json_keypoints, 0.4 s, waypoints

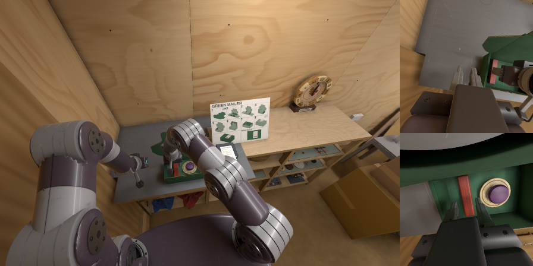R 499 44 975, 14 0 -99, 0 -100 0, 42. L 466 199 1097, 55 1 -83, 2 -100 0, 19. Base. Camera 21 -14 1771, 65 -13 -75, -19 -98 0
{"right": {"points": [481.7, 44.6, 1093.7, 498.8, 75.3, 974.8, 498.8, 13.1, 975.1]}, "left": {"points": [399.9, 198.1, 1197.5, 466.5, 179.8, 1097.4, 465.6, 218.9, 1097.3]}, "base": [0.0, 0.0, 0.000]}

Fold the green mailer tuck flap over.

{"right": {"points": [481.5, 44.7, 1115.9, 498.7, 75.5, 997.0, 498.7, 13.3, 997.2]}, "left": {"points": [400.4, 197.8, 1219.2, 467.0, 179.6, 1119.1, 466.2, 218.7, 1119.1]}, "base": [0.1, -0.1, 0.000]}
